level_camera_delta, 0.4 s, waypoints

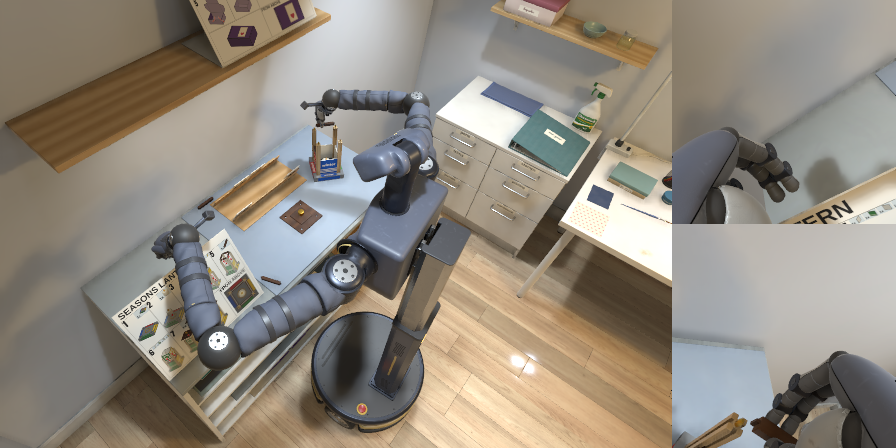R -15 1173 1428, 0 100 1, -25 -1 97, 7, tips 14 35 124, 24 57 125, 6 57 125, -10 43 55, -22 42 51. L -429 1097 702, 0 100 0, 84 0 -55, 25, tips 15 -27 124, 24 -67 125, 7 -67 125, -10 -41 66, -22 -39 59. Base. Camera 1415, 3 79 61, 100 -4 0

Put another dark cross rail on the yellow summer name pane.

R499510498503500501493t501513496i499493498m500495497r500500500l500500500 L500500500500500500501t500501500i500500500m500500500r500500500l500500500 B500500500
